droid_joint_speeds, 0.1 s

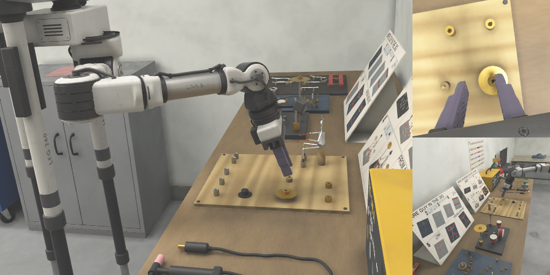R joints 75 94 -90 111 84 -72 -147, 750 -147 73, 32 3 -95, 8 -100 0, 36. Torso joints 653. Base. Camera 854 -1147 521, -26 90 -34, 97 25 -8

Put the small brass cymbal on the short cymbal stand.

[0.04, -0.14, -0.15, 0.00, -0.18, 0.09, -0.02, 0.67, 0.000, 0.000, 0.000, 0.00]
